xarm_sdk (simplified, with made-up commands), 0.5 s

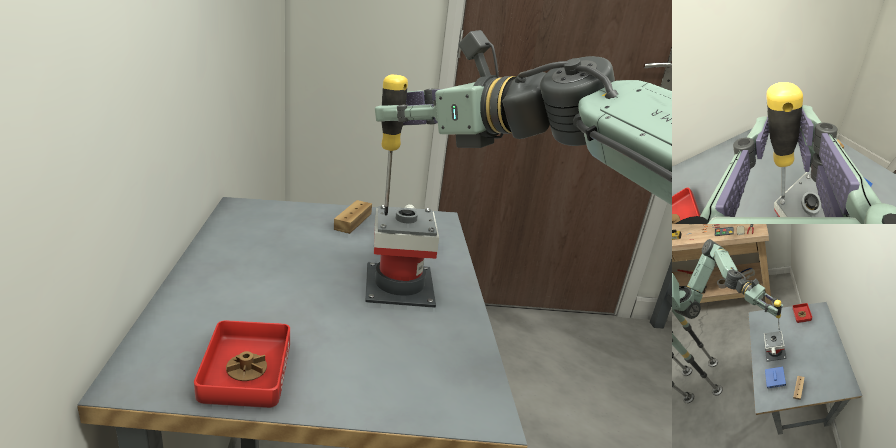R 679 -354 300, 61 -76 -24, -78 -63 1, 32. Base. Camera 835 364 473, -10 -90 -43, -100 9 4
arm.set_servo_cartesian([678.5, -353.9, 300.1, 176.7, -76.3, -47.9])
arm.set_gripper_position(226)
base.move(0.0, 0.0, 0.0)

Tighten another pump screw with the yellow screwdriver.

arm.set_servo_cartesian([679.2, -356.6, 288.2, 179.7, -76.4, -54.1])
arm.set_gripper_position(0)
base.move(0.0, -0.2, 0.0)
